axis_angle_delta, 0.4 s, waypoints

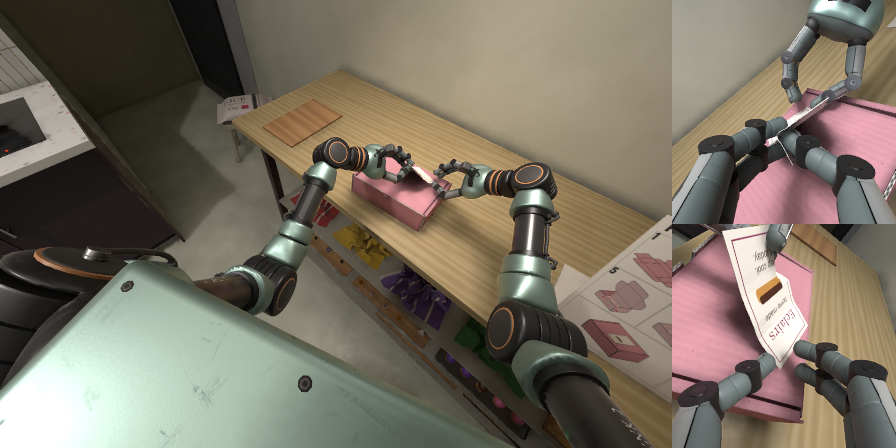R 708 -25 98, 37 73 -58, 87 -5 49, 15, tips 0 -16 145, 12 16 146, -12 16 146. L 677 68 139, 61 -69 -39, -78 -42 -47, 0, tips 0 6 145, 12 -5 146, -12 -3 145. Base. Camera 118 30 626, 52 23 -83, 41 -91 0

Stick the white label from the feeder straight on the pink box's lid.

right position: 0.0 0.0 -0.3; rotation: -0.94 0.34 -0.05 0.3; gripper: 2.1; thumb: 0.0 -0.5 0.2; index: 0.0 0.0 0.0; middle: 0.0 0.0 0.0
left position: 0.7 -0.2 1.0; rotation: 0.33 0.94 -0.01 2.3; thumb: 0.0 -0.4 -0.2; index: 0.0 0.3 -0.1; middle: 0.0 0.5 -0.2
base: 0.0 0.0 0.0
